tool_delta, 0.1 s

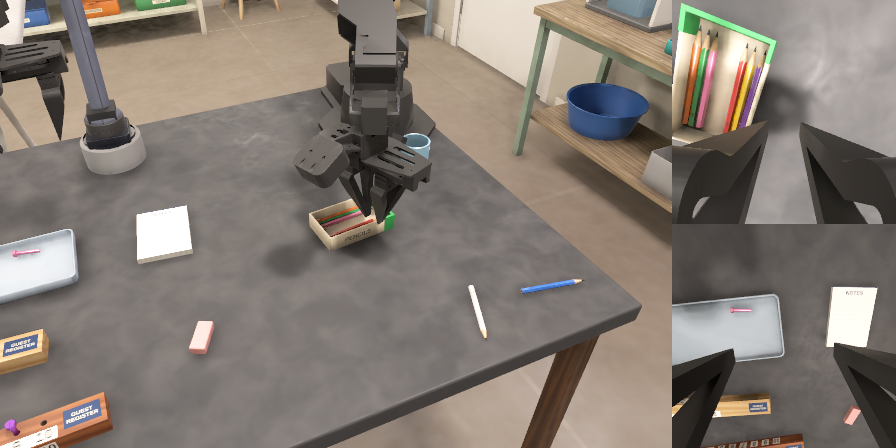R -381 329 577, 3 100 4, 94 -4 35, 66. L 39 448 569, 0 100 -2, 71 -2 -70, 21. Camera 513, -1 63 77, 100 2 0

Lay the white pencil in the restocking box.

R500500500500500500500 L502549500500501469499
